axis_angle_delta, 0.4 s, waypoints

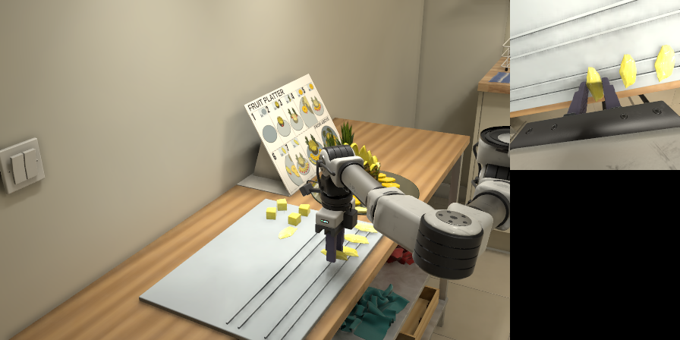R 561 133 50, 1 1 -100, -1 -100 -1, 27. Base. Camera 128 1129 718, 50 -78 -39, -85 -52 -4

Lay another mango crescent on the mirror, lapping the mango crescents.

position: 0.0 0.0 0.9; rotation: 0.13 0.99 0.01 0.5; gripper: 2.5
base: 0.0 0.0 0.0
